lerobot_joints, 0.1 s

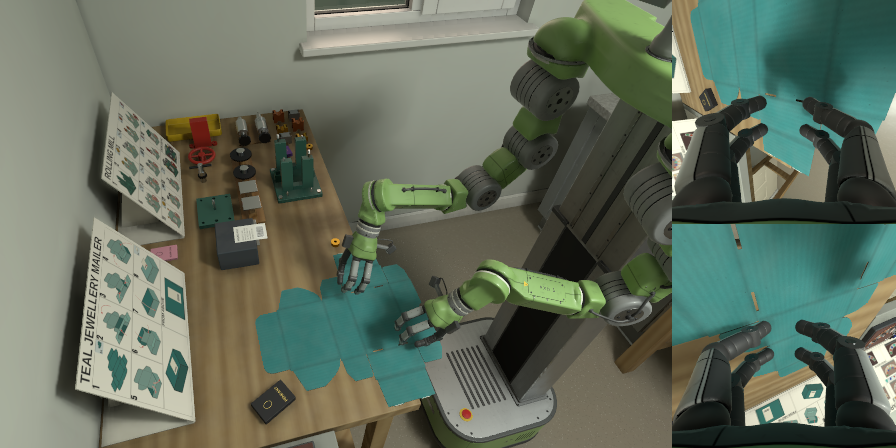R joints -5 -10 44 74 50 -100 -47, 567 -70 920, 37 37 -86, 2 92 40, 26, tips 18 -21 147, 18 21 147, -18 21 147, -18 -21 147. L joints -15 -39 44 102 20 -83 38, 466 108 918, 59 -10 -80, -81 -1 -59, 39, tips 18 28 147, 18 -27 146, -18 -27 146, -18 28 147. Torso joints 776. Base. Camera 822 594 1893, -21 -66 -72, -96 26 4
{"right_j1.pos": -5.2, "right_j2.pos": -10.4, "right_j3.pos": 44.4, "right_j4.pos": 73.5, "right_j5.pos": 50.2, "right_j6.pos": -99.9, "right_j7.pos": -46.7, "right_grip.pos": 21, "right_thumb_x.pos": 18.2, "right_thumb_y.pos": -21.4, "right_thumb_z.pos": 146.7, "right_index_x.pos": 18.4, "right_index_y.pos": 20.8, "right_index_z.pos": 146.6, "right_middle_x.pos": -18.4, "right_middle_y.pos": 20.7, "right_middle_z.pos": 146.6, "right_ring_x.pos": -18.4, "right_ring_y.pos": -20.7, "right_ring_z.pos": 146.7, "left_j1.pos": -15.3, "left_j2.pos": -39.4, "left_j3.pos": 44.5, "left_j4.pos": 101.5, "left_j5.pos": 20.3, "left_j6.pos": -83.2, "left_j7.pos": 38.2, "left_grip.pos": 31, "left_thumb_x.pos": 18.4, "left_thumb_y.pos": 28.0, "left_thumb_z.pos": 146.5, "left_index_x.pos": 18.4, "left_index_y.pos": -27.5, "left_index_z.pos": 146.4, "left_middle_x.pos": -18.4, "left_middle_y.pos": -27.5, "left_middle_z.pos": 146.4, "left_ring_x.pos": -18.4, "left_ring_y.pos": 27.9, "left_ring_z.pos": 146.7, "t1.pos": 776.1, "forward.pos": 0.0, "left.pos": 0.0, "turn_left.pos": 0.0}

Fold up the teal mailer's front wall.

{"right_j1.pos": -5.2, "right_j2.pos": -5.3, "right_j3.pos": 44.3, "right_j4.pos": 66.5, "right_j5.pos": 60.7, "right_j6.pos": -107.9, "right_j7.pos": -42.3, "right_grip.pos": 21, "right_thumb_x.pos": 19.0, "right_thumb_y.pos": -21.3, "right_thumb_z.pos": 146.9, "right_index_x.pos": 18.4, "right_index_y.pos": 20.9, "right_index_z.pos": 146.7, "right_middle_x.pos": -18.4, "right_middle_y.pos": 21.0, "right_middle_z.pos": 146.7, "right_ring_x.pos": -18.4, "right_ring_y.pos": -20.9, "right_ring_z.pos": 146.7, "left_j1.pos": -27.7, "left_j2.pos": -46.5, "left_j3.pos": 42.9, "left_j4.pos": 107.1, "left_j5.pos": 9.3, "left_j6.pos": -81.1, "left_j7.pos": 51.1, "left_grip.pos": 31, "left_thumb_x.pos": 18.4, "left_thumb_y.pos": 28.1, "left_thumb_z.pos": 146.8, "left_index_x.pos": 18.4, "left_index_y.pos": -27.4, "left_index_z.pos": 146.1, "left_middle_x.pos": -18.4, "left_middle_y.pos": -27.4, "left_middle_z.pos": 146.1, "left_ring_x.pos": -18.4, "left_ring_y.pos": 27.7, "left_ring_z.pos": 146.8, "t1.pos": 777.5, "forward.pos": 0.1, "left.pos": 0.1, "turn_left.pos": 0.0}
